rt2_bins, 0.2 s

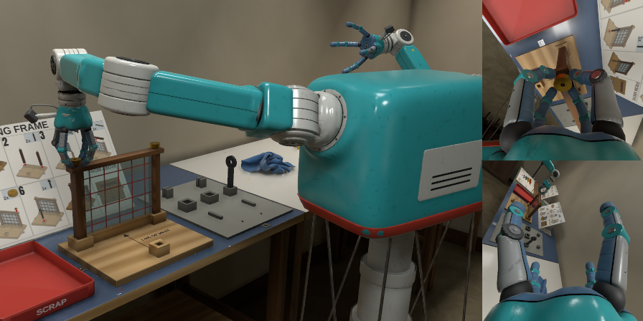R 496 -288 451, 10 99 -7, 99 -10 7, 126, tips 0 -73 123, 72 0 123, 0 72 123, -72 0 123. L 428 589 228, 0 0 -100, 76 65 0, 31, tips 0 22 123, 23 0 123, 0 -22 123, -22 0 123. Base. Camera -737 916 599, 79 -53 -30, -55 -84 4

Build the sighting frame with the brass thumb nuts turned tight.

0 128 128 128 128 128 128 0 128 128 128 128 128 128 128 128 128 128 128 128 128 128 128 128 128 218 192 128 128 128 128 128 128 128 128 128 128 128 128 128 128 128
